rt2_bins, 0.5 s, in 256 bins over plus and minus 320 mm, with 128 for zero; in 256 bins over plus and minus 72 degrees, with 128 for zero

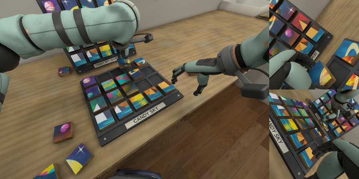R 471 -136 84, 0 0 -100, 64 76 0, 61, tips 13 2 105, 18 76 105, 3 76 106. L 620 87 69, -1 0 -100, -90 -43 1, 45, tips 13 -10 105, 18 -67 105, 3 -68 105. Base. Head 4 32. Camera 258 5 333, 61 7 -79, 7 -100 -3

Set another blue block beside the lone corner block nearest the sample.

0 128 128 128 128 128 128 60 128 128 128 128 128 128 128 128 128 134 121 119 129 128 141 159 128 128 128 128 128 128 128 128 128 128 128 128 128 128
